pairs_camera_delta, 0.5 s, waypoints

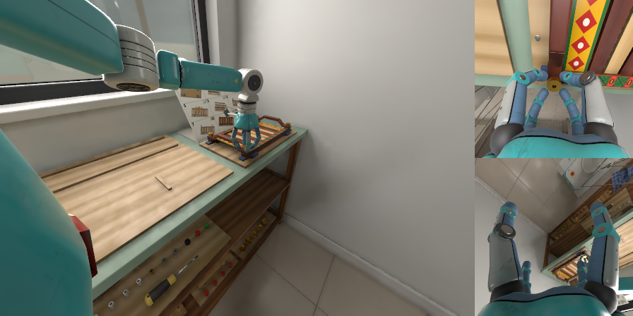R 291 -130 88, 0 85 53, -74 -35 57, 126, tips 0 -73 123, 72 0 123, 0 72 123, -72 0 123. L 30 -42 577, 0 85 52, -13 -52 85, 30, tips 0 21 123, 22 0 123, 0 -22 123, -22 0 123. Base. Head 42 32. Camera 331, 0 -85 -53

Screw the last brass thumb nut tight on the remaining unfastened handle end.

R: position x=+0 y=+0 z=+0 rotation rx=+0.0 ry=+0.0 rz=+0.0 | L: position x=-1 y=-1 z=+0 rotation rx=+0.7 ry=-56.9 rz=-34.6 grip=+1 thumb thumb_x=+0 thumb_y=+0 thumb_z=+0 index index_x=-1 index_y=+0 index_z=+0 ring ring_x=+0 ring_y=+0 ring_z=+0 | base forward=+0 left=+0 turn_left=+0.0
